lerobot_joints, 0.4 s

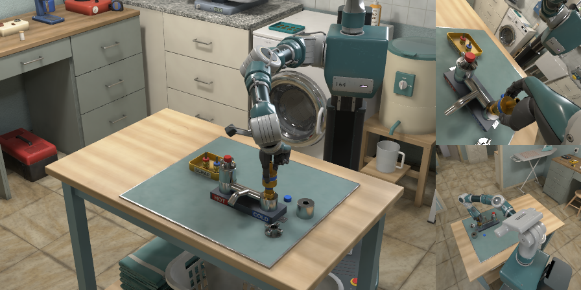R joints 101 17 -125 40 136 -113 -158, 592 -177 146, 0 1 -100, -100 7 0, 35, tips 15 21 124, 24 70 125, 6 71 125, -10 43 56, -22 41 51. Torso joints 673. Base. Camera 2014 59 1001, -85 -23 -47, -26 97 -1
{"j1.pos": 101.2, "j2.pos": 16.6, "j3.pos": -125.3, "j4.pos": 40.4, "j5.pos": 136.0, "j6.pos": -112.9, "j7.pos": -157.7, "grip.pos": 36, "thumb_x.pos": 14.7, "thumb_y.pos": 20.9, "thumb_z.pos": 124.2, "index_x.pos": 23.5, "index_y.pos": 70.1, "index_z.pos": 125.3, "middle_x.pos": 6.3, "middle_y.pos": 71.1, "middle_z.pos": 125.2, "ring_x.pos": -9.9, "ring_y.pos": 42.9, "ring_z.pos": 56.0, "little_x.pos": -21.7, "little_y.pos": 41.3, "little_z.pos": 51.3, "t1.pos": 673.2, "forward.pos": 0.0, "left.pos": 0.0, "turn_left.pos": 0.0}

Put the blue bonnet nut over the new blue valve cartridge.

{"j1.pos": 100.4, "j2.pos": 16.9, "j3.pos": -124.3, "j4.pos": 40.5, "j5.pos": 134.9, "j6.pos": -112.5, "j7.pos": -157.4, "grip.pos": 21, "thumb_x.pos": 16.2, "thumb_y.pos": 36.0, "thumb_z.pos": 121.2, "index_x.pos": 22.5, "index_y.pos": 62.7, "index_z.pos": 123.6, "middle_x.pos": 6.1, "middle_y.pos": 64.4, "middle_z.pos": 123.2, "ring_x.pos": -10.0, "ring_y.pos": 42.4, "ring_z.pos": 56.1, "little_x.pos": -21.3, "little_y.pos": 41.3, "little_z.pos": 51.4, "t1.pos": 673.3, "forward.pos": -0.1, "left.pos": 0.0, "turn_left.pos": 0.0}
